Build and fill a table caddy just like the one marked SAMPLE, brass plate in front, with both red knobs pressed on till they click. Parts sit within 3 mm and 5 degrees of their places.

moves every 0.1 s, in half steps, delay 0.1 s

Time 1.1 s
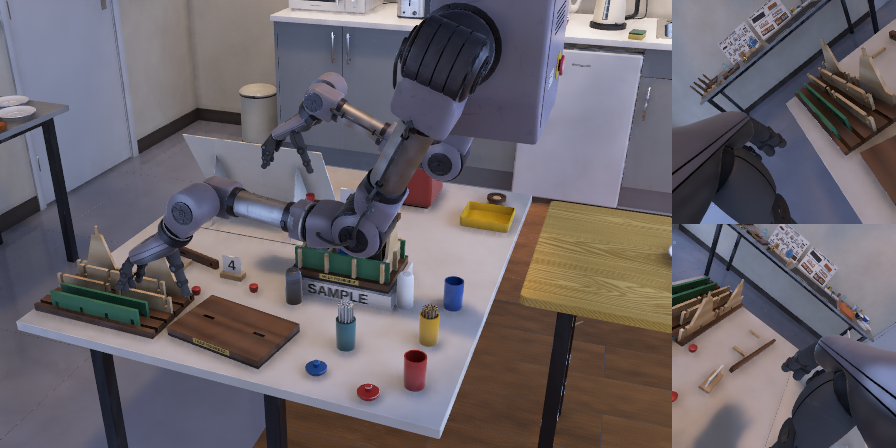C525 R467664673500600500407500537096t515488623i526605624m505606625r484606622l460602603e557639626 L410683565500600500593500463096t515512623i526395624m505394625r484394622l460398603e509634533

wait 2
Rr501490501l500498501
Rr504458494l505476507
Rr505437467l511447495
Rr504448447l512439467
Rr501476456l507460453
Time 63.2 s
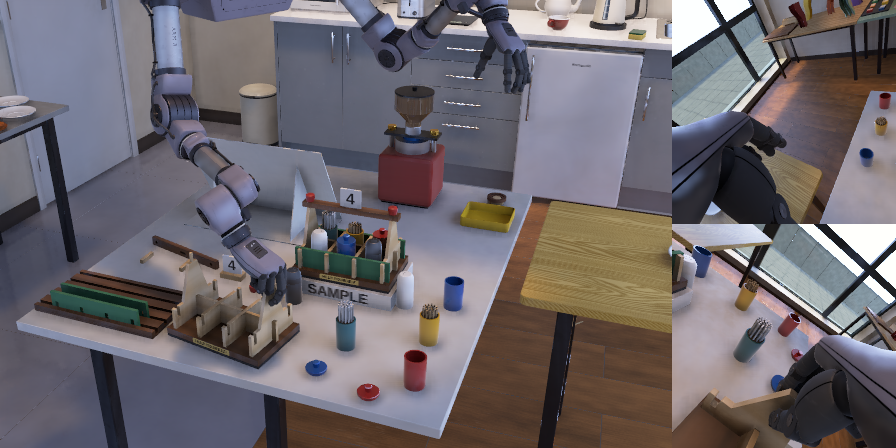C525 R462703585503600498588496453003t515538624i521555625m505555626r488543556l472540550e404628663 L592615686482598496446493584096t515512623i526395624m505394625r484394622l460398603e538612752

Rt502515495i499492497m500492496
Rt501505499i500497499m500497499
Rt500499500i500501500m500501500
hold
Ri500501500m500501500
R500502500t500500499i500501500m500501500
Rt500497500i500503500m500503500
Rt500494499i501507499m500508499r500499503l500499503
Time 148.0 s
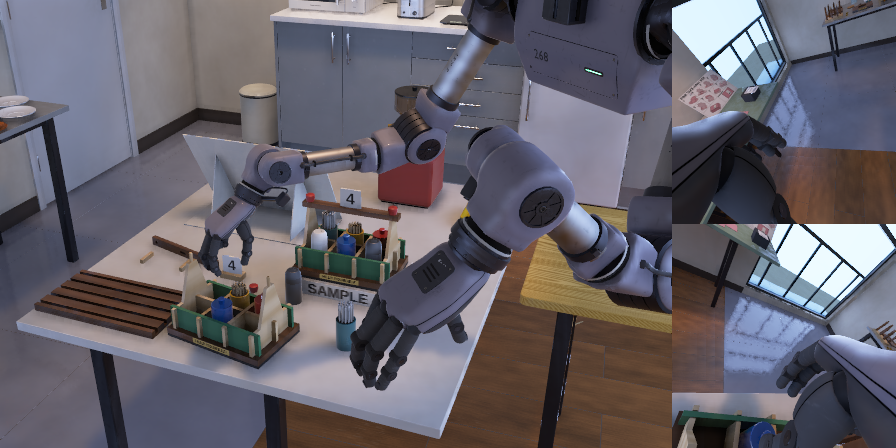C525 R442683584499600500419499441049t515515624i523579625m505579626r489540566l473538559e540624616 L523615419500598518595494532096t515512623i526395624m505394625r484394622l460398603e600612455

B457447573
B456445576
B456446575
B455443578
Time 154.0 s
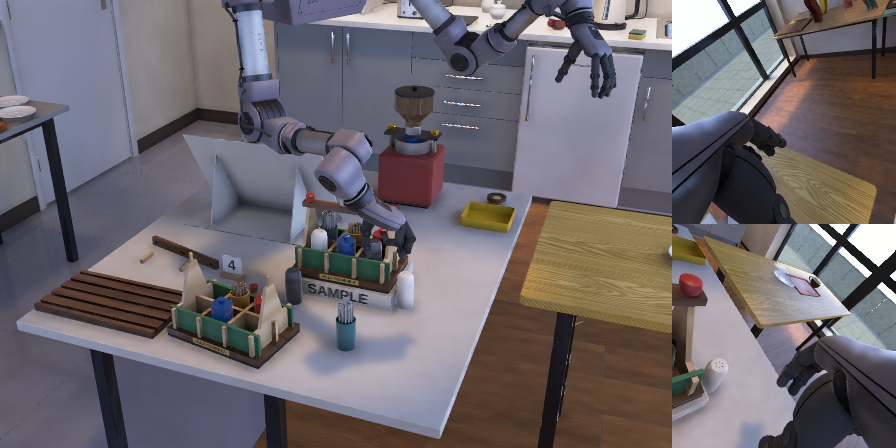C525 R524685602500600499599500517053t515513624i524581625m505581626r489540566l473538559e455631661 L639615676482598496445493583096t515512623i526395624m505394625r484394622l460398603e585612741

R536534566500462500500
R535538568500462500500
R536544566500464500500
R533554562500464500500
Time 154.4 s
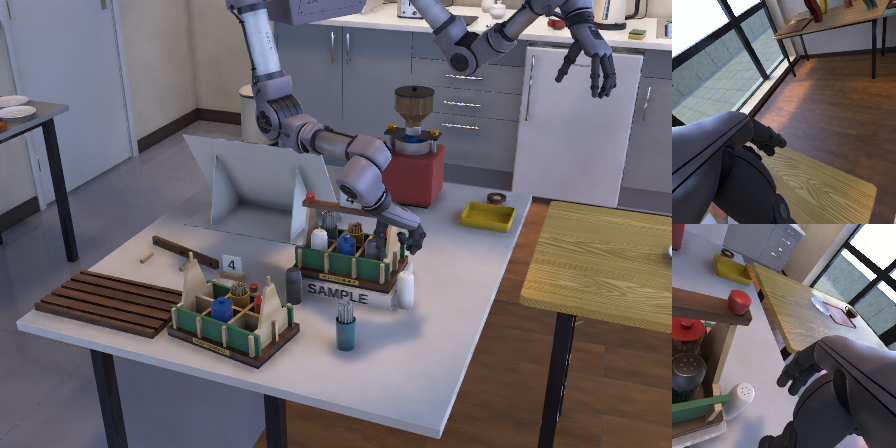C525 R532693616500600500590500544053t515513624i524581625m505581626r489540566l473538559e465631666 L639615676482598496445493583096t515512623i526395624m505394625r484394622l460398603e585612741

R527560552500468500500
R517556532499478502500
R508544515499486502500
R501524503
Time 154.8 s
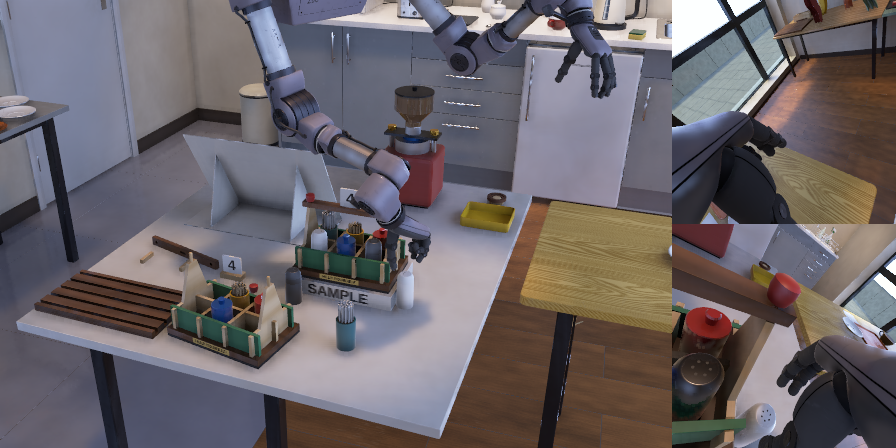C525 R537705626500600500579500561053t515513624i524581625m505581626r489540566l473538559e474629668 L640615676482598496445493583096t515512623i526395624m505394625r484394622l460398603e585612741

hold
hold
hold
R502514501
R504530502
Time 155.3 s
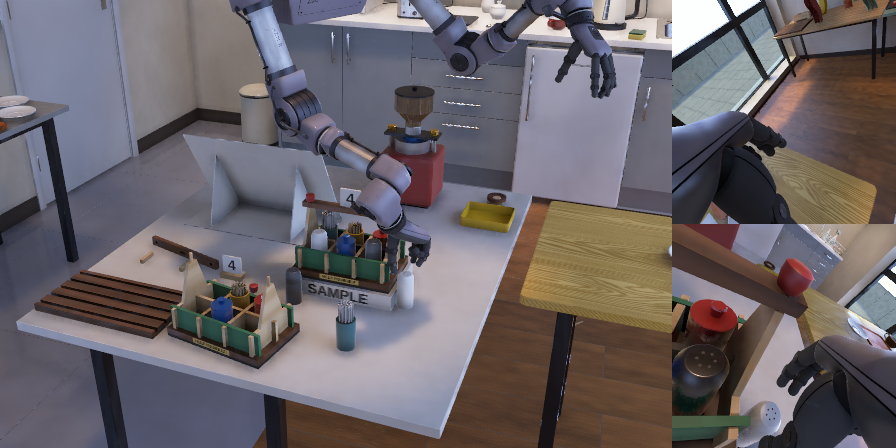C525 R537707626500600500578501562053t515513624i524581625m505581626r489540566l473538559e475628666 L639615676482598496445493583096t515512623i526395624m505394625r484394622l460398603e585612741

R502536501501500498500
R501536498
R500534500
R502526501
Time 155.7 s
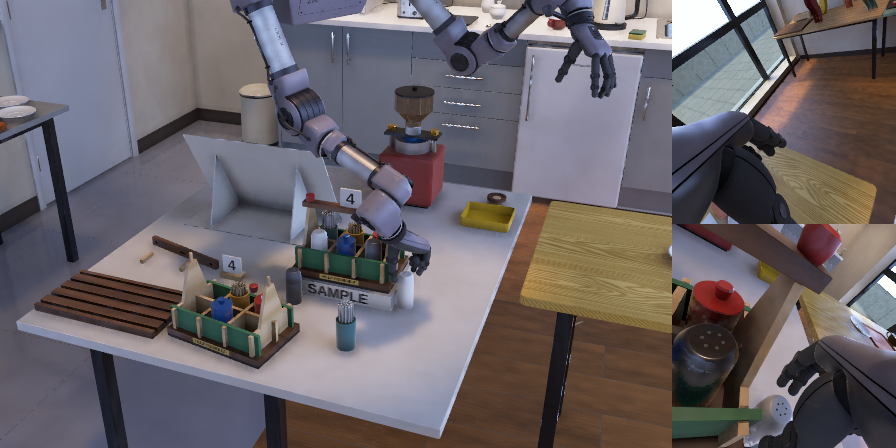C525 R537714626500600500578500562053t515513624i524581625m505581626r489540566l473538559e477626662 L639615676482598496445493583096t515512623i526395624m505394625r484394622l460398603e585612741

R500516500
hold
hold
Rt500502500i500498500m500498500
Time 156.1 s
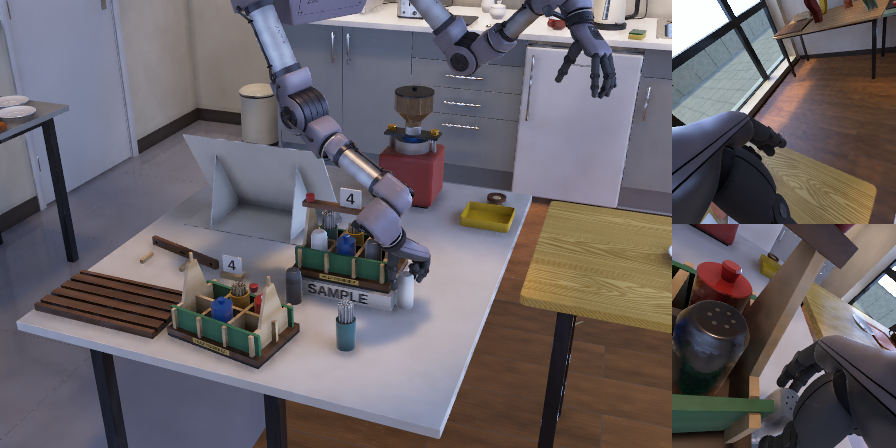C525 R538717626500600500578500562053t515513624i524581625m505581626r489540566l473538559e479625660 L639615676482598496445493583096t515512623i526395624m505394625r484394622l460398603e585612741

Rt500505500i500495500m500495500
Rt500505500m500495500
Rt500505500i500495500m500495500
Rt500504500i500495500m500495500
Rt500504500i500495500m500495500
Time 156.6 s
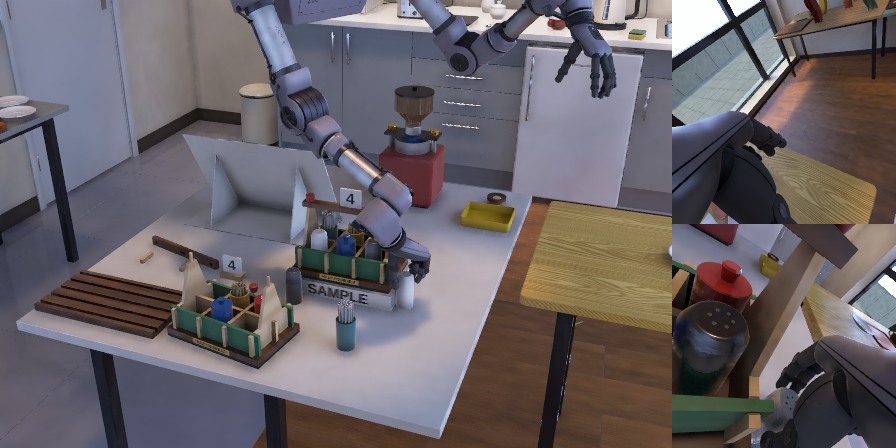C525 R538717626500600500578500562043t515518624i523576625m505576626r489540566l473538559e479625660 L639615676482598496445493583096t515512623i526395624m505394625r484394622l460398603e585612741

Rt500504500i500495500m500494500
Rt500504500i500495500m500494500
Rt500499500i500498500m500494500
Rt500505499i500497499m500498499r500500499
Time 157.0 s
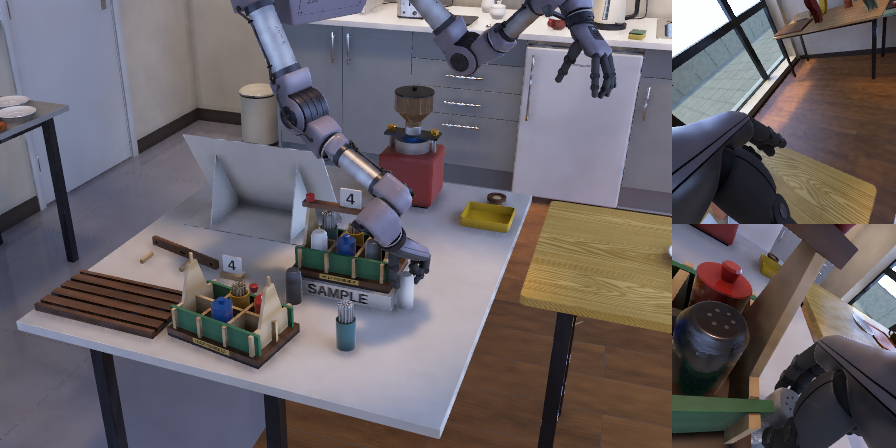C525 R538717626500600500578500562035t515521625i523571626m505570626r489540566l473538559e479625660 L640615676482598496445493583096t515512623i526395624m505394625r484394622l460398603e585612741

Rt501513498i500495499m500496498r500500497l500500498
Rt501514497
R500496500m500495498r500500497l500500497
R501478498t501513498i499493499m500493498r500500497
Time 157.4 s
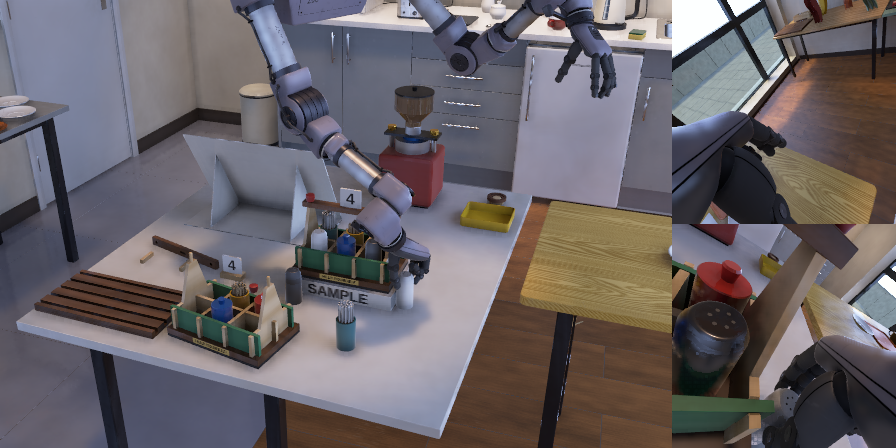C525 R538717626500600500578500562033t515522624i523570625m505570626r489540564l473538558e479625660 L639615676482598496445493583096t515512623i526395624m505394625r484394622l460398603e585612741

R498452495i499492498l500500498
R494428481500498500500t501513497r500500497l500500498
R490414468502496501500t501515497m500492498r500501497l500500498
R483412451502496501500t501517496i499492498m500492497l500500498
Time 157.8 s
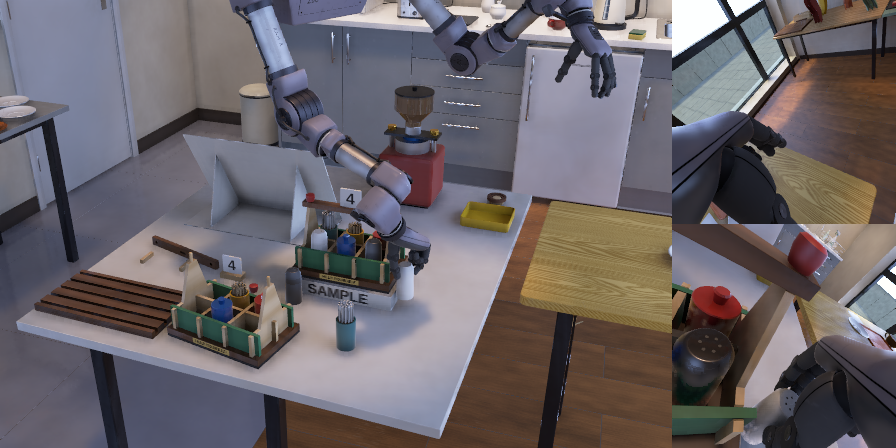C525 R537708624501600500578500563032t515522625i522570625m505569625r489540561l473538555e475627664 L639615676482598496445493583096t515512623i526395624m505394625r484394622l460398603e585612741

R474414437502494501500t501518496i499491498m500491497r500501497l500501498
R461424432502494501500r500501498l500501498
R451430434502494501500t502518496l500501498
R436442440r500501499
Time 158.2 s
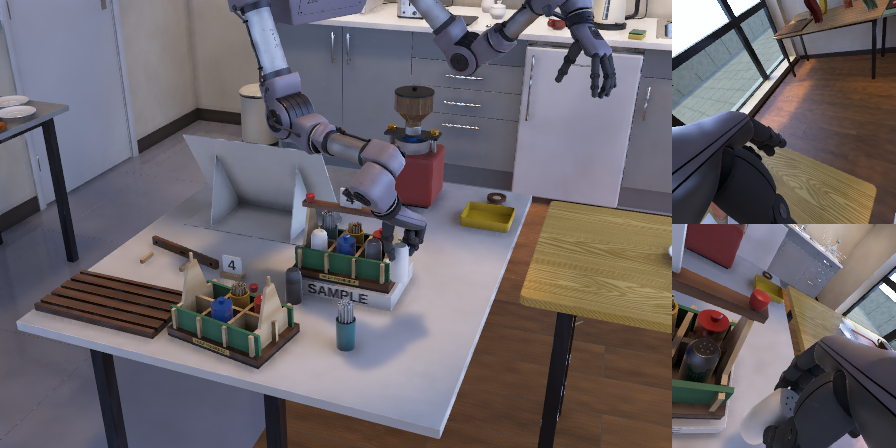C525 R531690612500600500576500566032t515522624i522570625m505569625r488541557l473538553e470627658 L640615676482598496445493583096t515512623i526395624m505394625r484394622l460398603e585612741

R426450446502496501500
R412458457502494501500r500501499l500501499
R406466469502494501500
R398474479502494501500
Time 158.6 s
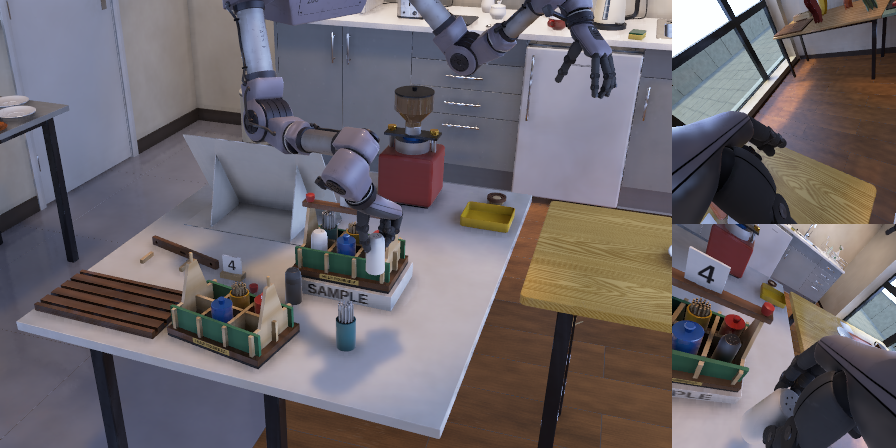C525 R516679601500600501573499568032t515522624i522570625m505569625r488542556l473539551e457627648 L640615676482598496445494583096t515512623i526395624m505394625r484394622l460398603e585612741

R395482486502494501500
R395490495502494501500
R395494502502494501500
R393500506502494501500
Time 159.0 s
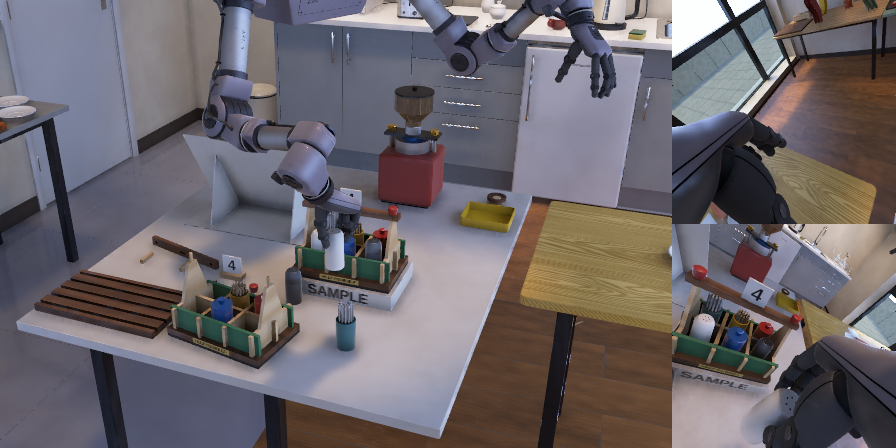C525 R493675598499600501570500571032t515522624i522570625m505569625r488543556l472540551e435624644 L640615676482598496445493583096t515512623i526395624m505394625r484394622l460398603e585612741

R393504508502494501500
R393508510502494501500
R396512509500494500500
R397516508501494498500
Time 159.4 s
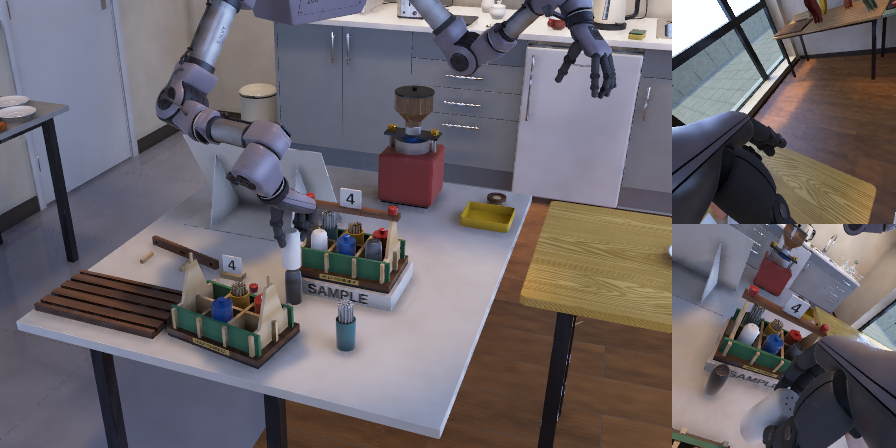C525 R470675600498600502567500575032t515522624i522570625m505569625r488543556l472540551e411615642 L639615676482598496445493583096t515512623i526395624m505394625r484394622l460398603e585612741

R395520507503496499500
R396522505502496501500
R395528502500494500500
R398534497500494500500
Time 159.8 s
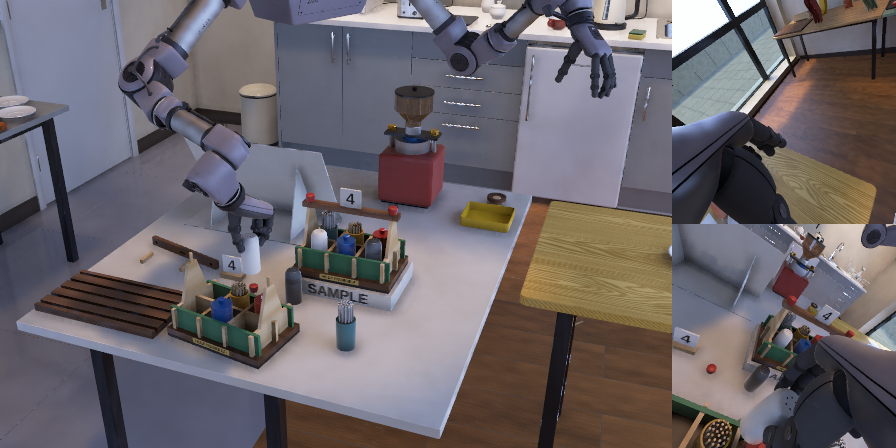C525 R448679601499600503564499577032t515522624i522570625m505569625r488543556l472540551e394602640 L640615676482598496445493583096t515512623i526395624m505394625r484394622l460398603e585612741

R404540493501496503500
R412548491501496503500
R428552492502496501500
R454550494
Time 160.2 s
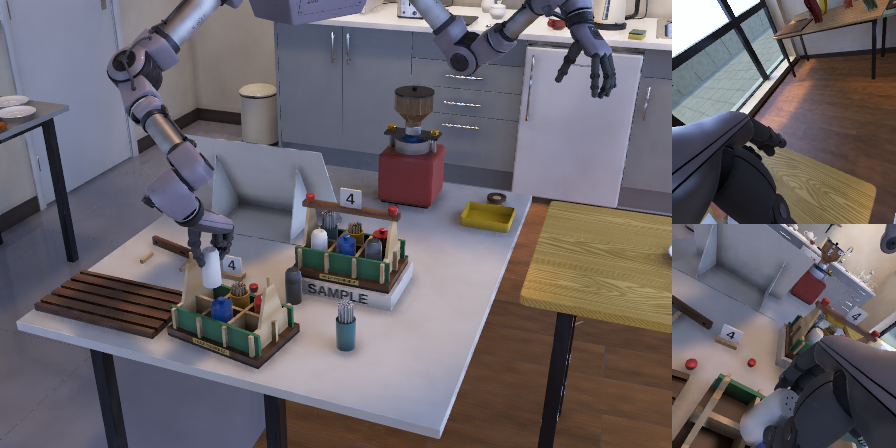C525 R427688600498600503561499579032t515522624i522570625m505569625r488543556l472540551e391598640 L639615676482598496445493583096t515512623i526395624m505394625r484394622l460398603e585612741

R479542496499498502500
R495524497
R498508499
hold
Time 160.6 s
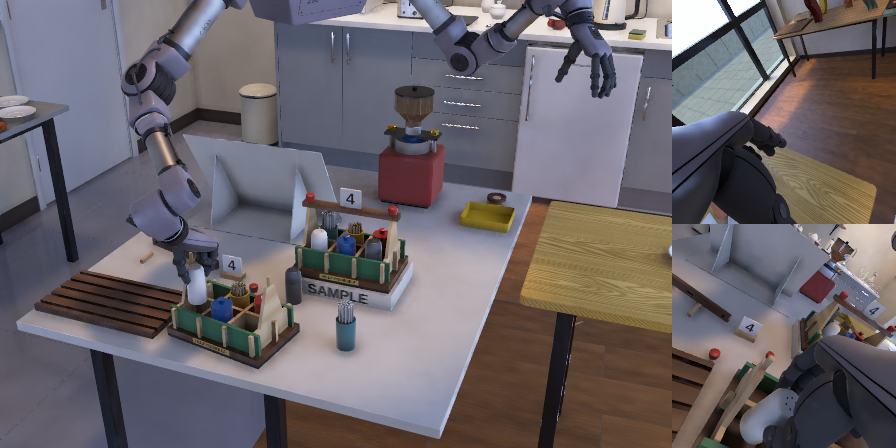C525 R421697599498600503560498580032t515522624i522570625m505569625r488543556l472540551e397604641 L640615676482598496445493583096t515512623i526395624m505394625r484394622l460398603e585612741

hold
hold
hold
R499510502498500499500
R501520503495500497500
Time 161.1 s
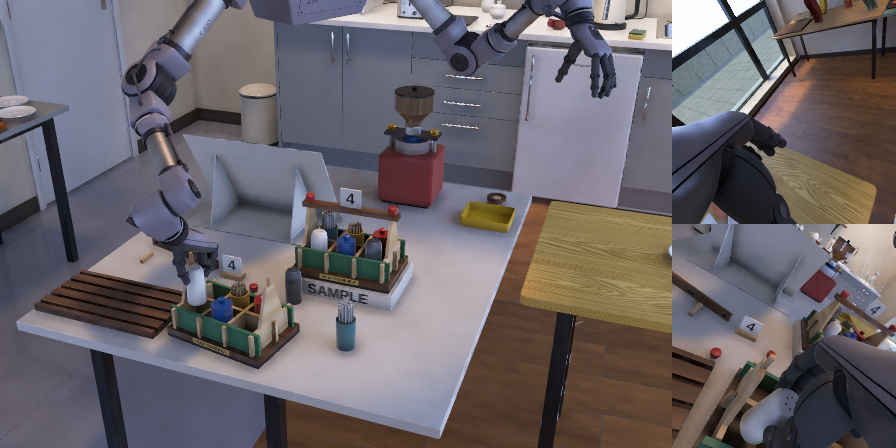C525 R420697599498600503560499580032t515522624i522570625m505569625r488543556l472540551e397604641 L639615676482598496445493583096t515512623i526395624m505394625r484394622l460398603e585612741

R501528503
R498532499
R501538498
R500542500
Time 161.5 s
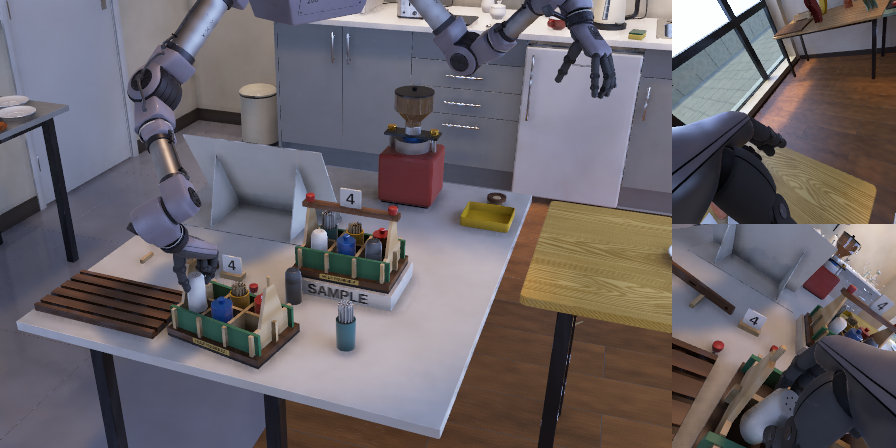C525 R420703599499600501560500580032t515522624i522570625m505569625r488543556l472540551e401608642 L639615676482598496445493583096t515512623i526395624m505394625r484394622l460398603e585612741

R499542502
R500534500
R501518498
hold
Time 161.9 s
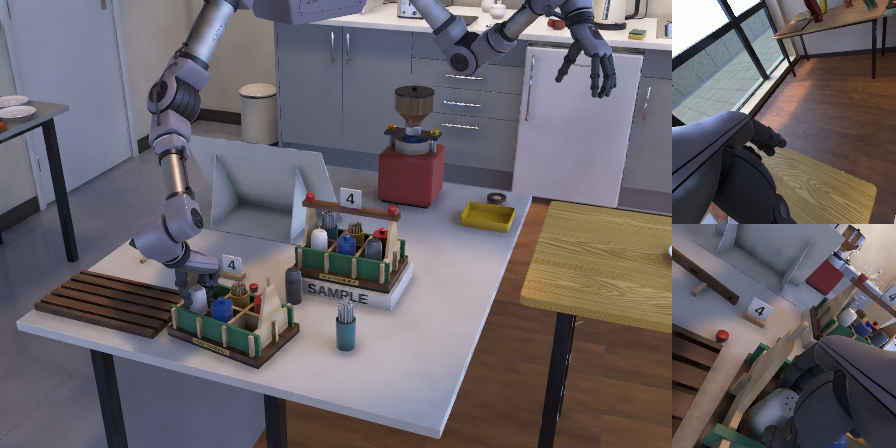C525 R420711600499600501560499580032t515522624i522570625m505569625r488543556l472540551e411613639 L640615676482598496445493583096t515512623i526395624m505394625r484394622l460398603e585612741

hold
hold
Rt502514497i500493499m500494498
Rt501505499i500498499m500498499
Rt500499500i500501500m500501500
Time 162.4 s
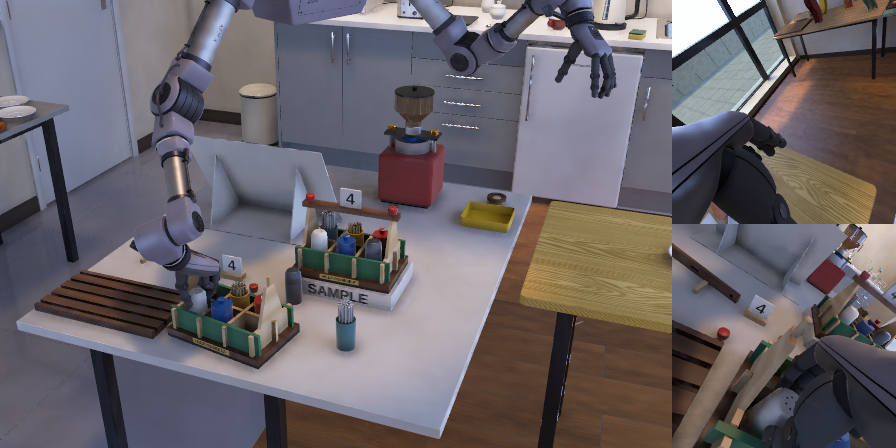C525 R420712599499600501560500580032t515522624i523570626m505569626r488543556l472540551e411614639 L639615676482598496445493583096t515512623i526395624m505394625r484394622l460398603e585612741

hold
Rt500499500m500501500
Rt500499500i500501500
Rt500497500i500503500m500503500
Rt500494500i501507500m500507500r500499503l500499502
Rm500507500r500499505l500499504
Rt500497500r500499505l500499504
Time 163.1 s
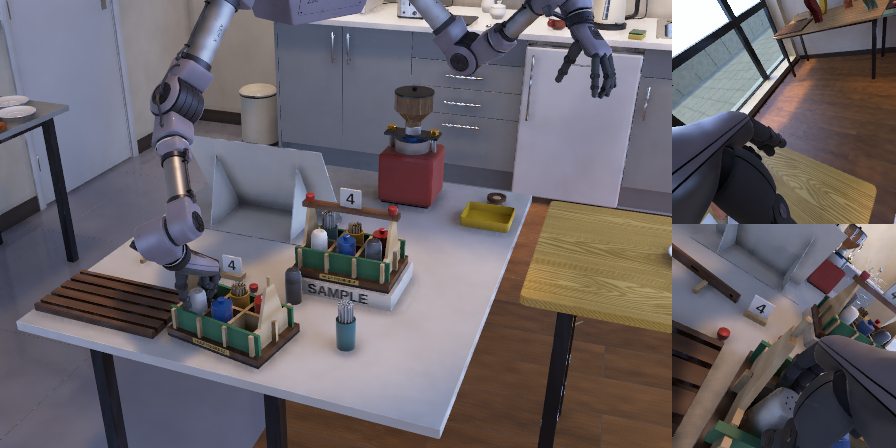C525 R420712599499600501560500580041t515518625i523574626m505574626r488543556l472539551e411614639 L639615676482598496445493583096t515512623i526395624m505394625r484394622l460398603e585612741

Rr500499506l500499505
Rr500499505l500499505
R500498500i500501500r500499504
R500478500500502500500t500498500i500502500m500502500
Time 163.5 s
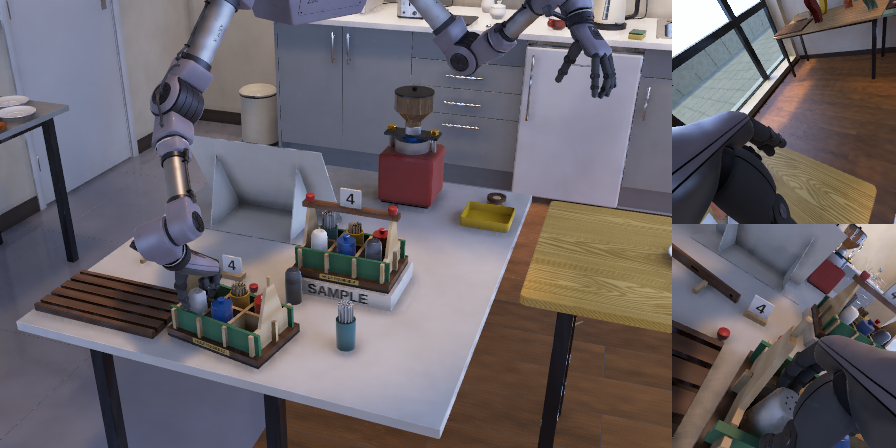C525 R420712599499600501560500580049t515515625i523578625m505579626r489541563l473538557e411614639 L639615676482598496445493583096t515512623i526395624m505394625r484394622l460398603e585612741

R504456502500508500500i500502500r500499501
R515444510500520500500
R534444522501530498500r500500501
R547452531501536498500
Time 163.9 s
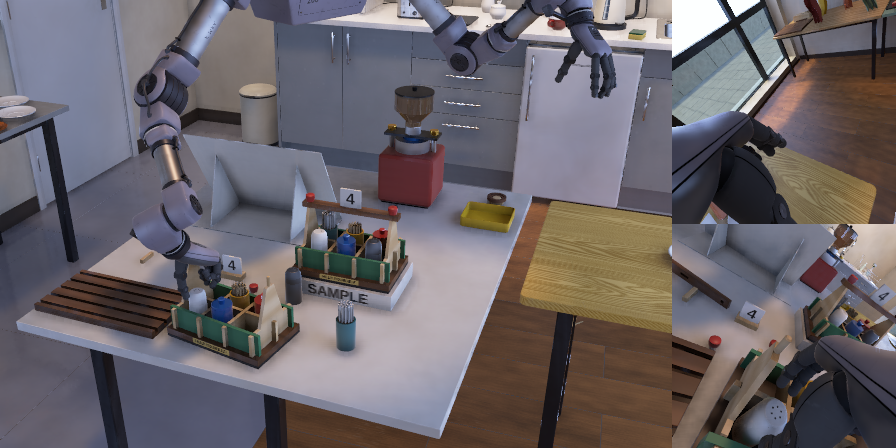C525 R422704600498600501565501576052t515513625i524580625m505580626r489540566l473538559e400609643 L639615676482598496445493583096t515512623i526395624m505394625r484394622l460398603e585612741

R552464534499538497500
R556474536499538497500
R555480537501538498500
R556484536501538498500
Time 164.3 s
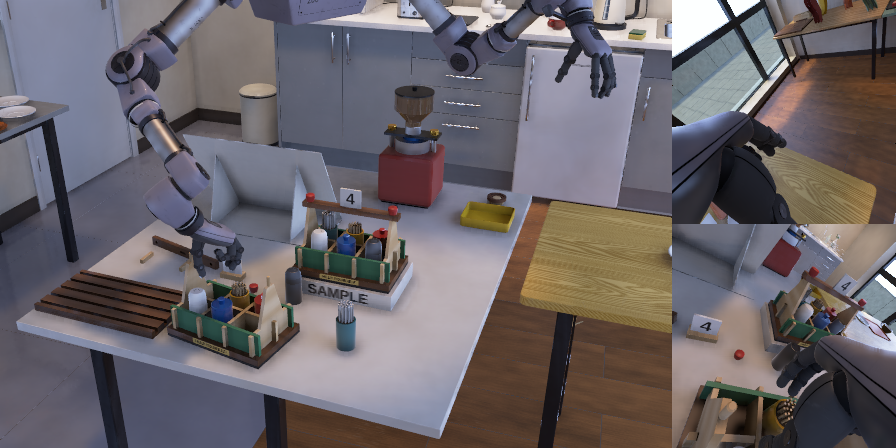C525 R432696607499600500583501556052t515513625i524580625m505580626r489540566l473538559e387598647 L639615676482598496445493583096t515512623i526395624m505394625r484394622l460398603e585612741

R554488535499538497500
R552494534499538497500
R554496535499538497500
R554498535498538499500
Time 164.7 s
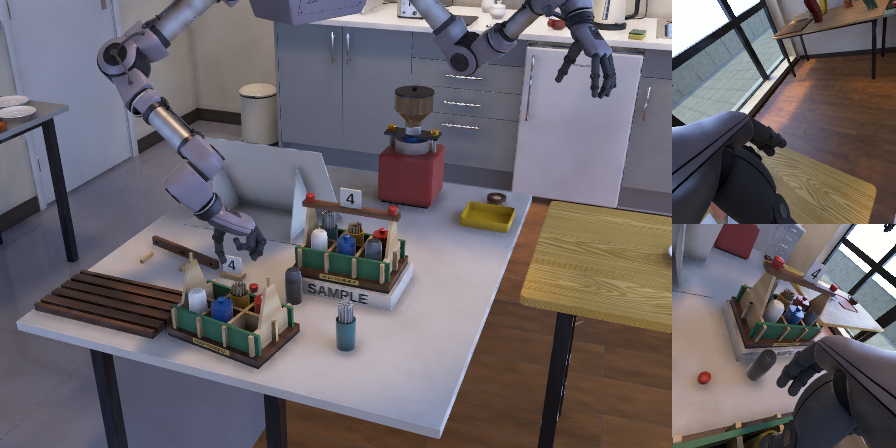C525 R444694615499600501595500531052t515513625i524580625m505580626r489540566l473538559e382595653 L639615676482598496445493583096t515512623i526395624m505394625r484394622l460398603e585612741

R554500535500538500500
R556504536500538500500
R554508535498536499500
R556514536498538499500
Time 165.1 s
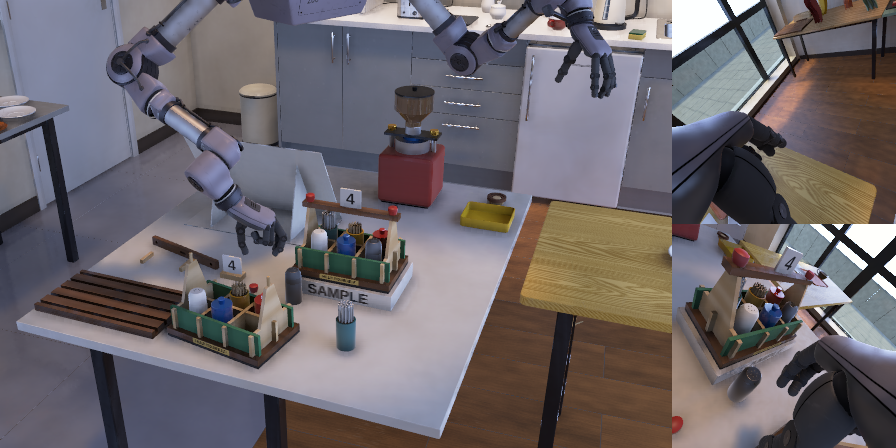C525 R455694622500600501600500503052t515513625i524580625m505580626r489540566l473538559e383603668 L639615676482598496445494583096t515512623i526395624m505394625r484394622l460398603e585612741

R556520536498536499500
R553534532498536499500
R546546528500534500500
R530546520499524502500
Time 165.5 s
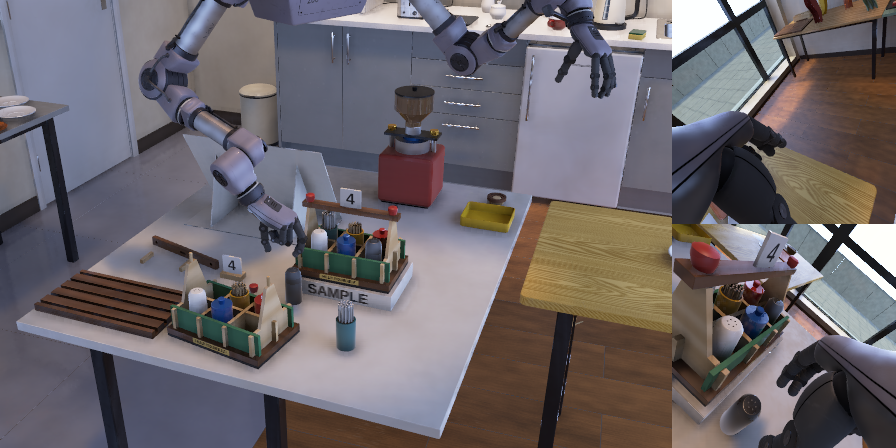C525 R467698629500600500597500475052t515513625i524580625m505580626r489540566l473538559e396616689 L639615676482598496445494583096t515512623i526395624m505394625r484394622l460398603e585612741

R512540508497514501500
R502524501
R500508500500502500500
hold
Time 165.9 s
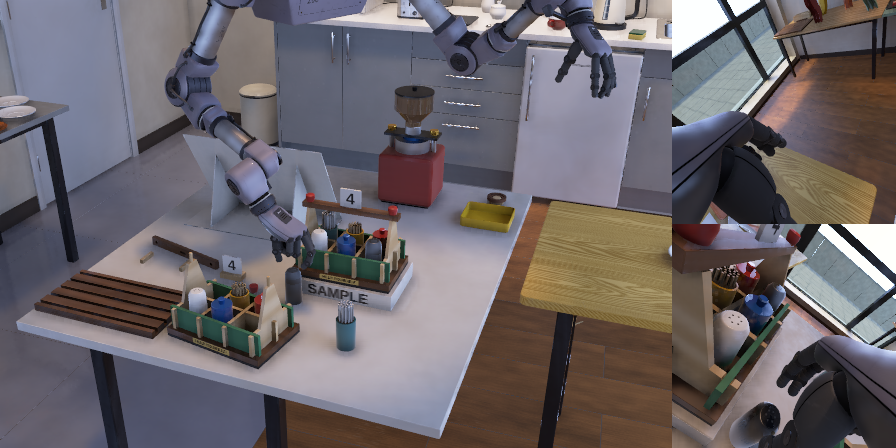C525 R471706632500600500593500463052t515513625i524580625m505580626r489540566l473538559e406621697 L639615676482598496445493583096t515512623i526395624m505394625r484394622l460398603e585612741

hold
R500516500
R500530500
R500536500
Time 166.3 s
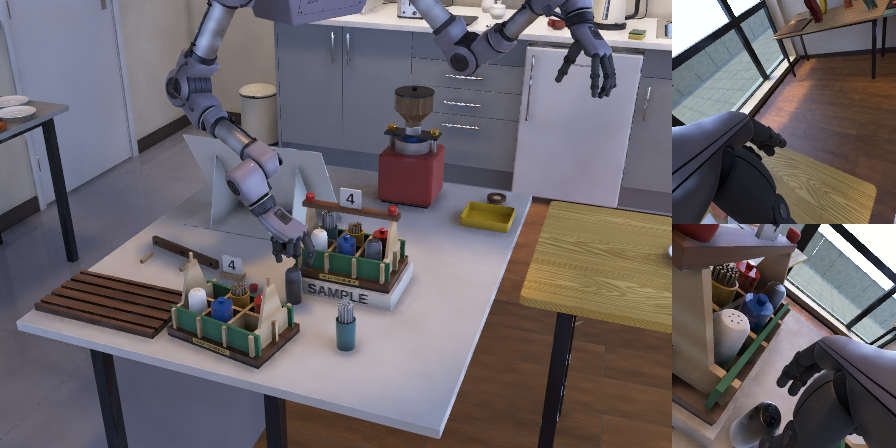C525 R471708632500600500593500463052t515513625i524580625m505580626r489540566l473538559e407621697 L639615676482598496445493583096t515512623i526395624m505394625r484394622l460398603e585612741

R500536500
R500536500
R500528500
R500516500
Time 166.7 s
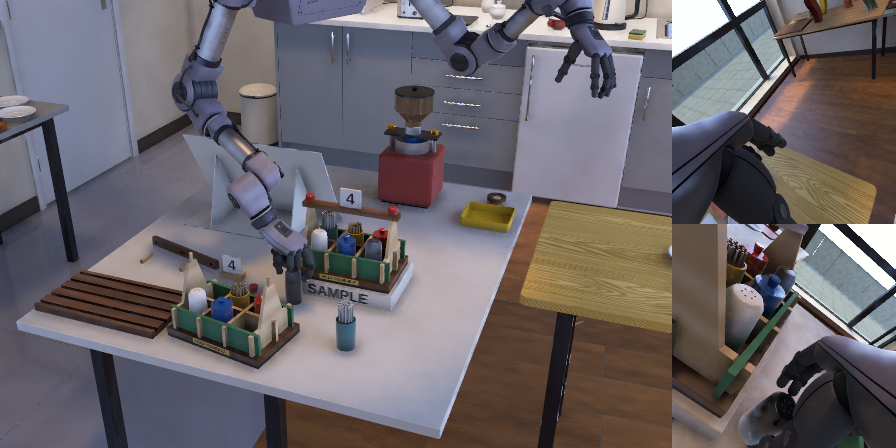C525 R471716632500600500593500463052t515513625i524580625m505580626r489540566l473538559e411624696 L639615676482598496445493583096t515512623i526395624m505394625r484394622l460398603e585612741

hold
hold
Rt500502500i500498500m500498500
Rt500505500i500495500m500494500
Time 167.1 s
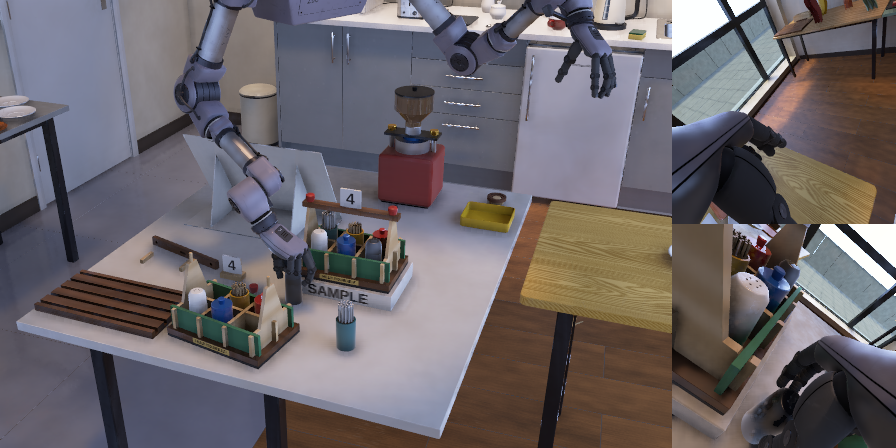C525 R471718632500600500593500463052t515513625i524580625m505580626r489540566l473538559e412624695 L639615676482598496445493583096t515512623i526395624m505394625r484394622l460398603e585612741

Rt500505500
Rt500505500i500495500m500494500
Rt500504500i499495500m500494500
Rt500504500i499495500m500494500
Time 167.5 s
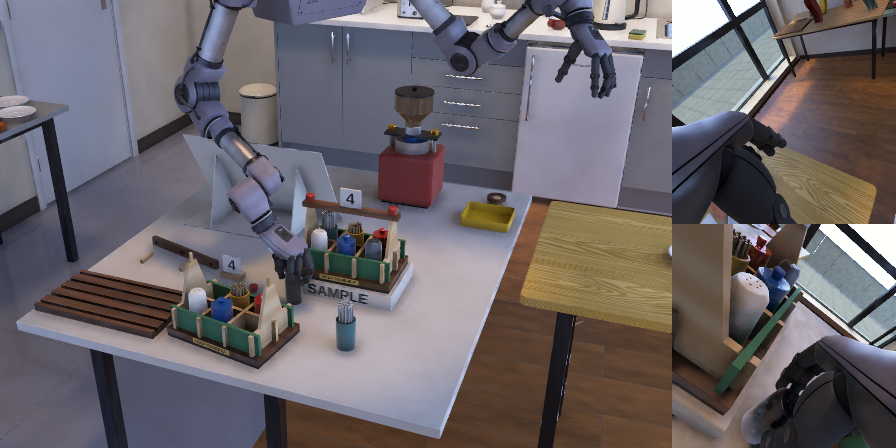C525 R471718632500600500593500463041t515518625i523575625m505574626r489540566l473538559e412624695 L639615676482598496445493583096t515512623i526395624m505394625r484394622l460398603e585612741

Rt500504500i499495500m500494500
Rt500505500i499494500m500499500
Rt500500499i499494500m500500499
Rt500505499i500498499m500496498
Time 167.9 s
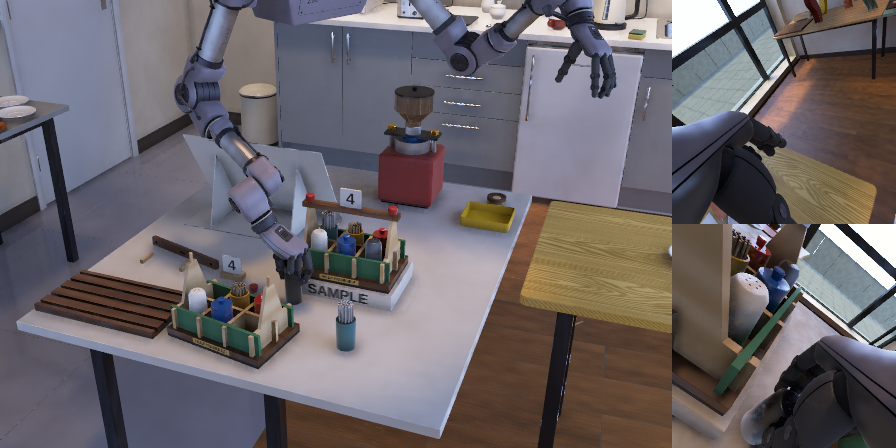C525 R471718632500600500593500463034t515521625i522570626m505570626r489540566l473538559e412624695 L640615676482598496445493583096t515512623i526395624m505394625r484394622l460398603e585612741

Rt501511498i500496499m500492498r500500498l500500499
Rt501515497i500495498r500500497l500500497
R498496499
R497476496500504500500m500493498r500500497
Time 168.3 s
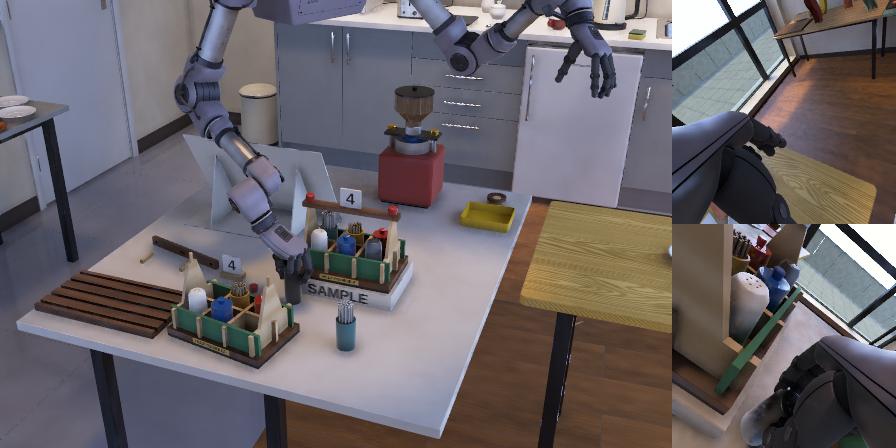C525 R471718632500600500593500463032t515521624i522569625m505569626r489540564l473538557e412624695 L639615676482598496445493583096t515512623i526395624m505394625r484394622l460398603e585612741

R497454489500508500500r500500497l500500498
R490434475500516500500t501514497i499493498m500492497l500500498
R483418460500524500500t501515497r500500497l500500498
R478414451500528500500t501516497i499492499m500491497l500501498
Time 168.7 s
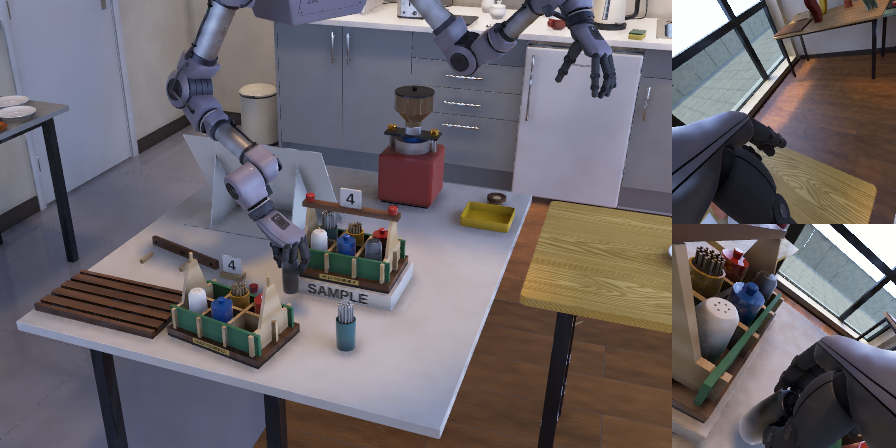C525 R470707628500600500589500455032t515522624i522569625m505569626r489540561l473538555e407622696 L640615676482598496445493583096t515512623i526395624m505394625r484394622l460398603e585612741

R475412444501532498500t502518496m500490497r500501497l500501498
R474418442501534498500i499492498r500501497l500501498
R474418437500536500500l500501498
R473422434500536500500
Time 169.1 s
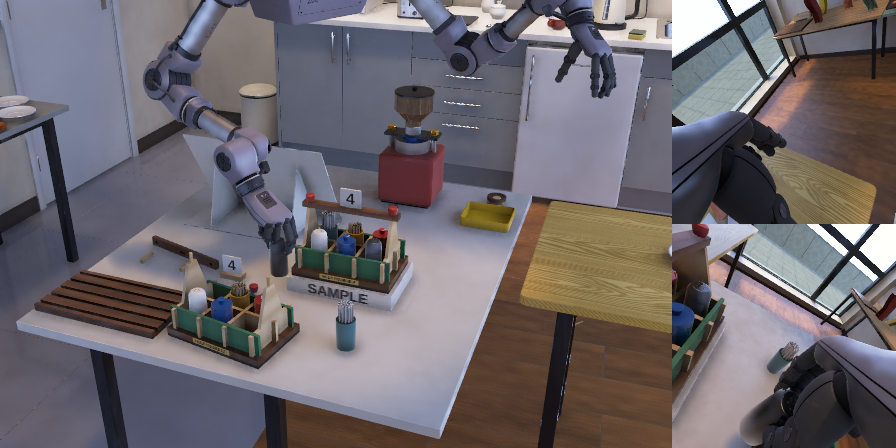C525 R464688616501600501576500435032t515522624i522569625m505569626r488541557l473539552e396615690 L639615676482598496445493583096t515512623i526395624m505394625r484394622l460398603e585612741

R470428431501538498500r500501499l500501499
R467434424501538498500
R465446419500538500500
R465472415498536499500
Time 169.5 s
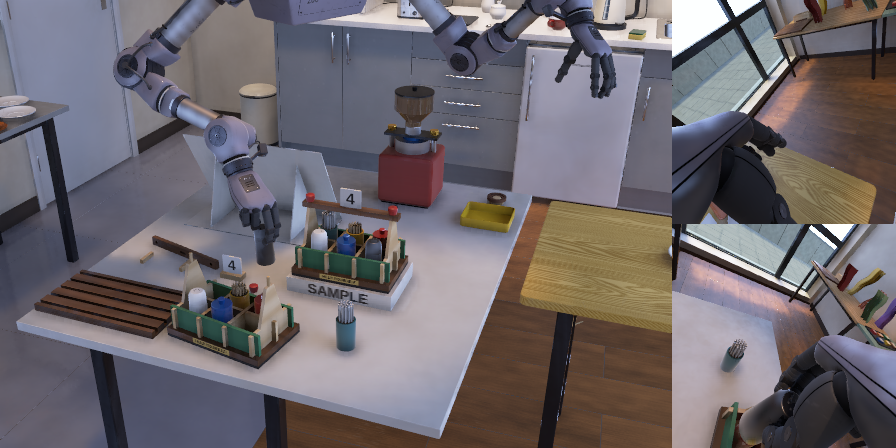C525 R458673601502600501556500417032t515522624i522569625m505569626r488542556l472540551e384605674 L639615676482598496445493583096t515512623i526395624m505394625r484394622l460398603e585612741

R464506416498536499500
R470546433500536500500
R478580451500534500500
R490596477498530499500
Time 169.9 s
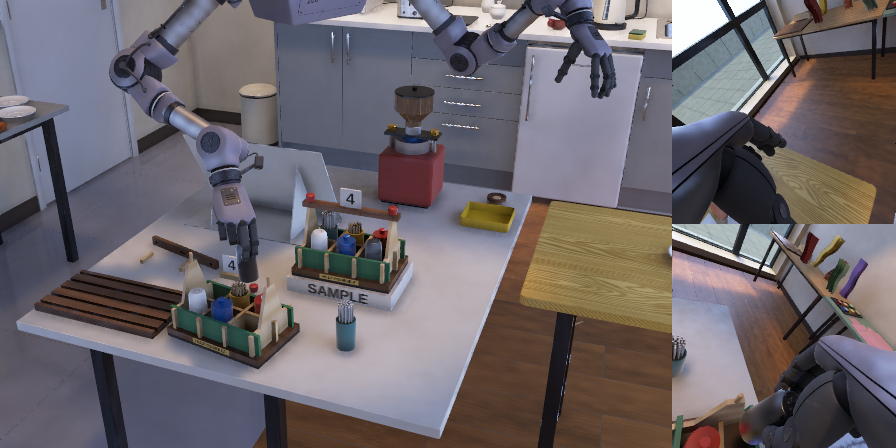C525 R451677584503600500532500405032t515522624i522569625m505568626r488542556l472540551e385603663 L639615676482598496445494583096t515512623i526395624m505394625r484394622l460398603e585612741

R496594491498526499500
R501576498500518500500
R502556501500512500500
R501528503
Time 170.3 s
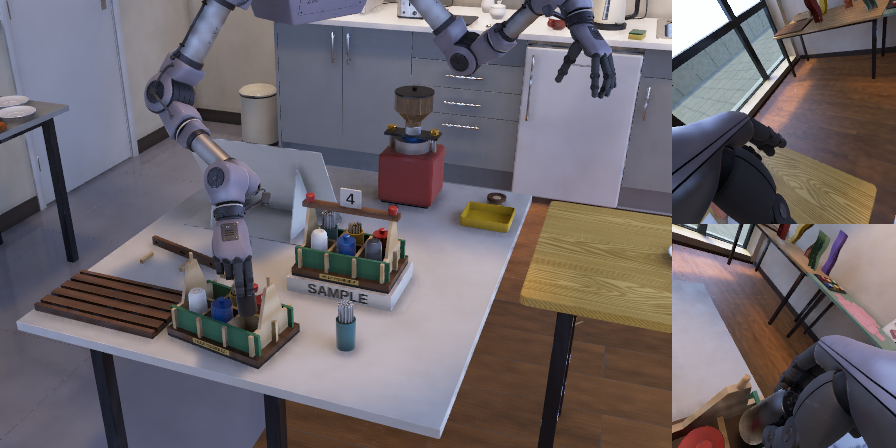C525 R450695582503600500516499401032t515522624i522569625m505568626r488542556l472540551e401619670 L640615676482598496445494583096t515512623i526395624m505394625r484394622l460398603e585612741

R501510503
hold
hold
R506504501498500508500
R511510501497500514500
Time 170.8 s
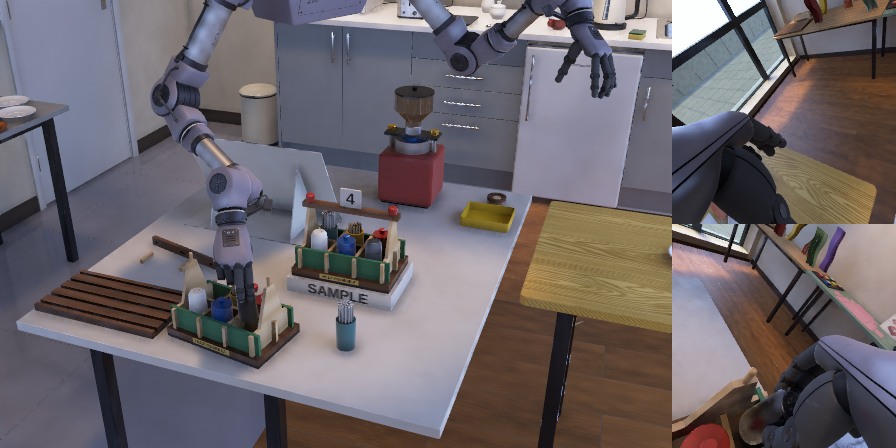C525 R450697582503600499515499401032t515522624i522569625m505568626r488542556l472540551e404621671 L639615676482598496445493583096t515512623i526395624m505394625r484394622l460398603e585612741

R512516499498500512500
R505520498
R500526500
R500532500
